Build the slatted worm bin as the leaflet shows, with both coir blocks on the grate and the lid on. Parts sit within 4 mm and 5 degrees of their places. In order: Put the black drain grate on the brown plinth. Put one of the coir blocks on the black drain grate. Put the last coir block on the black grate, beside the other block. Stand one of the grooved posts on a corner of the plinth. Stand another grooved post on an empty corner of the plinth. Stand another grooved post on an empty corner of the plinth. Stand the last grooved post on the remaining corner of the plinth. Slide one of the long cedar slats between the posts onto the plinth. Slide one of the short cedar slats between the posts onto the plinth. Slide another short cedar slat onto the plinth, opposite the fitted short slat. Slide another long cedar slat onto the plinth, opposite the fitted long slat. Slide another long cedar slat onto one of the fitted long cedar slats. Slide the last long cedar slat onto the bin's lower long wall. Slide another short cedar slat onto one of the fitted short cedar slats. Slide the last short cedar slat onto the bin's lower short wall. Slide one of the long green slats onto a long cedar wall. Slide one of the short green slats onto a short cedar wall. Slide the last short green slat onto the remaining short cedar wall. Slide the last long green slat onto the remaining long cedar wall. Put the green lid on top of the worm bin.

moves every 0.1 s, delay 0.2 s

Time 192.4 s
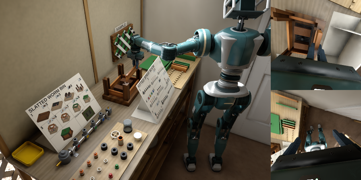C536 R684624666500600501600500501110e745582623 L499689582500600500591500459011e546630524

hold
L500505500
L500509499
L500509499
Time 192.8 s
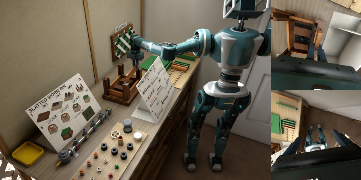C536 R684624666500600501600500501110e745582623 L499690582500600500591500459011e546630524

L500508500e500506499
L500509500
L500512500
L500517500
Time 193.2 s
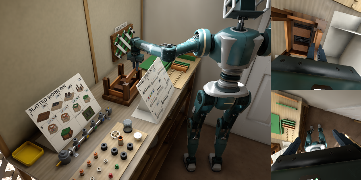C536 R684624666500600501600500501110e745582623 L499694582500600500591500459011e546632524

L500521500
L500527500
L500532500e498510501
L500529500
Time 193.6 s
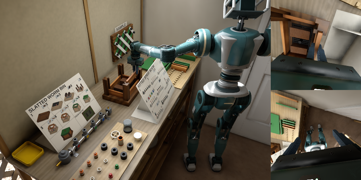C536 R684624666500600501600500501110e745582623 L499702582500600500591500459011e545633525

L500522500
L500514500
L500508500
L500505500
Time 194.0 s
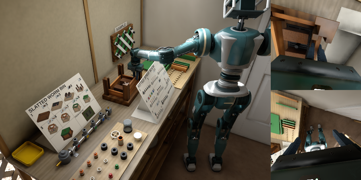C536 R684624666500600501600500501110e745582623 L499714582500600500591500459011e544637526

L500503500
hold
hold
L500501500500500500510
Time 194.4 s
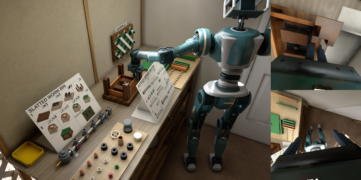C536 R684624666500600501600500501110e745582623 L499716582500600500591500459011e543637527

L500501500500500500509
hold
hold
L500498500
